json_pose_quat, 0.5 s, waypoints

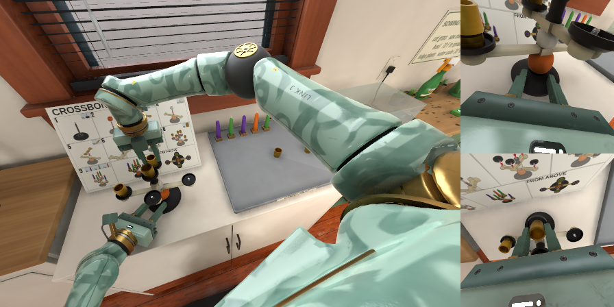R 578 -53 148, 1 1 -100, -28 -96 -1, 29. L 499 0 27, 57 -76 -30, -80 -60 0, 41. Base. Head -37 48. Camera 153 -47 552, 54 -40 -74, -60 -80 0
{"right": {"position": [0.578, -0.053, 0.148], "rotation": [0.006, -0.990, 0.143, -0.002], "gripper": 0.029}, "left": {"position": [0.499, 0.000, 0.027], "rotation": [0.266, 0.720, -0.361, 0.530], "gripper": 0.041}, "base": [0.000, 0.000, 0.000], "head": [-0.639, 0.833]}

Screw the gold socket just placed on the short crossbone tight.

{"right": {"position": [0.580, -0.053, 0.147], "rotation": [0.005, -0.956, 0.292, -0.002], "gripper": 0.000}, "left": {"position": [0.499, -0.001, 0.018], "rotation": [0.261, 0.726, -0.365, 0.521], "gripper": 0.040}, "head": [-0.638, 0.834]}
